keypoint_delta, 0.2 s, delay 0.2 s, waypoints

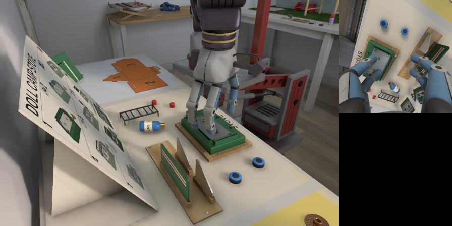R 83 274 445, 0 100 1, -58 1 -81, 74, tips 18 -48 147, 18 41 147, -18 41 147, -18 -41 147. Base. Camera 393, -2 51 86, 100 4 0

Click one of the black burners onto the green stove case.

R529551462504500452494498547t500513500i500485500m500485500r500515500 B500501500
